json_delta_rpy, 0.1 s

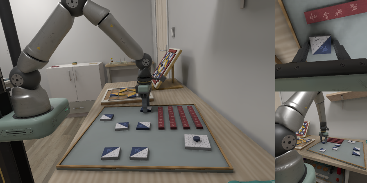R 558 32 24, 0 0 -100, -25 -97 0, 62. Base. Camera 502 -781 337, 2 96 -27, 100 -4 -7

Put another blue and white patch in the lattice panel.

{"arm": {"rotation": {"roll": 0.0, "pitch": 0.0, "yaw": -0.3}}}
